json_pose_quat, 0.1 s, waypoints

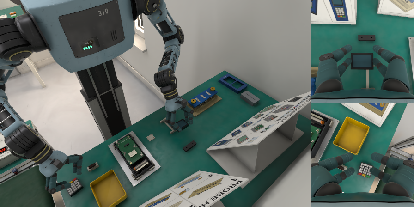R 339 -299 99, 50 23 -84, 42 -91 0, 32, tips 19 -24 109, 19 24 109, -19 25 109, -19 -25 109. L 384 169 77, 58 -2 -81, -3 -100 0, 46, tips 19 31 131, 19 -31 131, -19 -34 131, -19 34 131. Base. Camera 726 -189 741, -57 37 -73, 60 80 -6
{"right": {"position": [0.339, -0.299, 0.099], "rotation": [0.063, -0.936, -0.203, -0.279], "gripper": 0.032, "thumb": [0.019, -0.024, 0.109], "index": [0.019, 0.024, 0.109], "middle": [-0.019, 0.025, 0.109], "ring": [-0.019, -0.025, 0.109]}, "left": {"position": [0.384, 0.169, 0.077], "rotation": [0.003, 0.952, -0.017, 0.305], "gripper": 0.046, "thumb": [0.019, 0.031, 0.131], "index": [0.019, -0.031, 0.131], "middle": [-0.019, -0.034, 0.131], "ring": [-0.019, 0.034, 0.131]}, "base": [0.000, 0.000, 0.000]}

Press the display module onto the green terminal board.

{"right": {"position": [0.339, -0.298, 0.099], "rotation": [0.063, -0.937, -0.203, -0.277], "gripper": 0.033}, "left": {"position": [0.372, 0.067, 0.082], "rotation": [0.013, 0.952, -0.034, 0.303], "middle": [-0.019, -0.012, 0.126], "ring": [-0.019, 0.013, 0.126]}}
